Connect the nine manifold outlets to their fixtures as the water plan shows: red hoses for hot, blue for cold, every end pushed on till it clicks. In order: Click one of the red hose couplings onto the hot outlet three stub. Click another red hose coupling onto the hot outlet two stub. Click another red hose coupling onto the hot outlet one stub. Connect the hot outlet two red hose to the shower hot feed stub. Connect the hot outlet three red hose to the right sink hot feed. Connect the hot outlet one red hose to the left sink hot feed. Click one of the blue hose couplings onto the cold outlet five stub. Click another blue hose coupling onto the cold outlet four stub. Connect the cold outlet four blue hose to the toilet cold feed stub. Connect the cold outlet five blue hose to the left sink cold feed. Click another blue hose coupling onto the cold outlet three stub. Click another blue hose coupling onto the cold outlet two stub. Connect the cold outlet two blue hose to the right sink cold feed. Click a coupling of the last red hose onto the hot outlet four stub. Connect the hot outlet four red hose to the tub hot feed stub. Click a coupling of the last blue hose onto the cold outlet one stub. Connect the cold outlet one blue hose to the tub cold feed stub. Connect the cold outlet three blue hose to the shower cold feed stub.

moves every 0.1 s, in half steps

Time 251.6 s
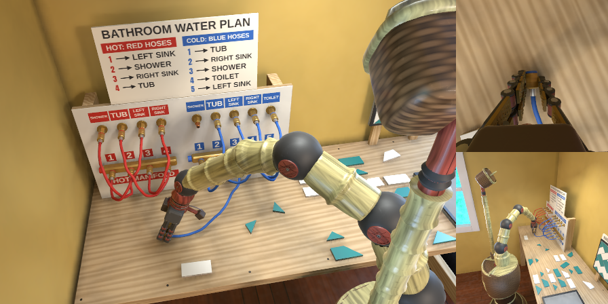C539 R438756463462592507519500598022e537631411

R568420526500542500500
R574404542500548500500
R573398552500552500500
R563390562500554500500
R551384565500556500500
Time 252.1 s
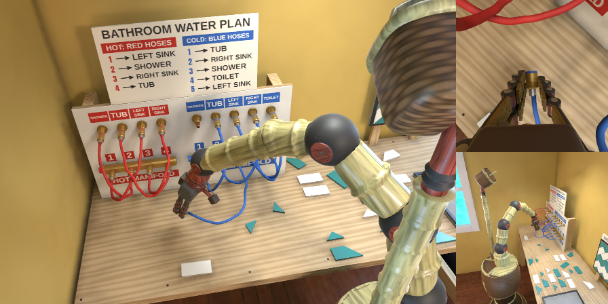C539 R453736472466592521553501585022e552616405

R540380568501556498500
R532376568502554499500
R526376569502554499500
R522374566501554498500
R525372562500552500500
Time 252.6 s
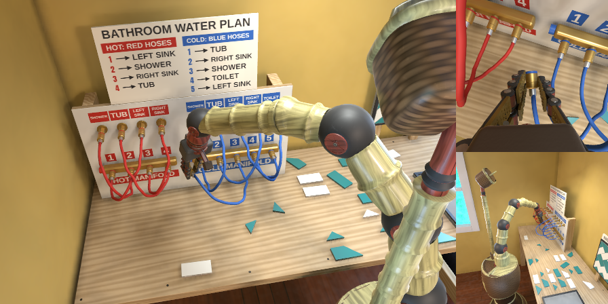C539 R462707489479592534586501551022e557611405

R530376559502548501500
R534392552502540501500
R535416542501532498500
R527446532501522498500
R516470525501514498500
